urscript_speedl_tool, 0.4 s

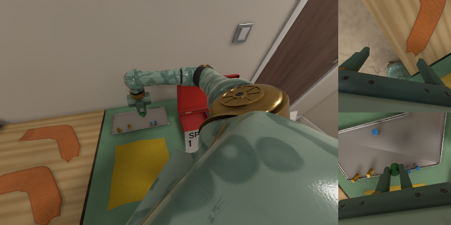R -148 469 423, -1 100 0, 97 1 24, 20. L -464 411 -88, -22 97 14, 54 0 84, 110. Base. Head -57 48. Camera 1360, 0 74 67, 100 0 0

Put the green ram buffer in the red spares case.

speedl(in_tool([-0.081, 0.222, -0.001, -0.01, 0.00, -0.03]), a=5) # right
rq_move(255) # right
speedl(in_tool([0.000, 0.000, 0.000, 0.00, 0.00, 0.00]), a=5) # left
rq_move(0) # left
set_base([0.000, 0.000, 0.000])
set_head([0.00, 0.00])
